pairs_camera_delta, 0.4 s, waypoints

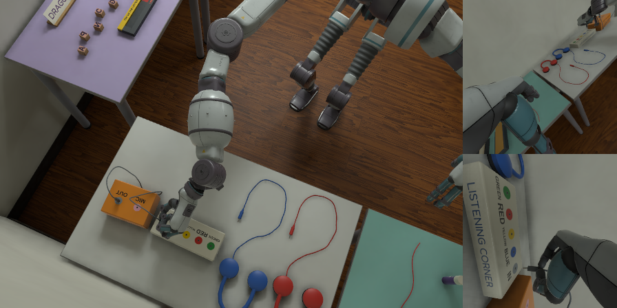R -238 220 1230, -80 21 56, -5 90 -42, 0, tips 25 43 133, 27 68 136, 9 56 79. L 649 83 1142, 0 33 94, 61 -75 26, 119, tips 21 13 152, 30 -130 154, 6 -130 154. Base. Camera 2106, 0 -33 -94

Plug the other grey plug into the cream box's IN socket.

R: position x=-2 y=+4 z=+9 rotation rx=-0.5 ry=-0.6 rz=-0.3 grip=+1 thumb thumb_x=+1 thumb_y=+4 thumb_z=-2 index index_x=+1 index_y=-4 index_z=-2 middle middle_x=+0 middle_y=+0 middle_z=+0 | L: position x=+0 y=+0 z=+0 | base forward=+0 left=+0 turn_left=+0.0
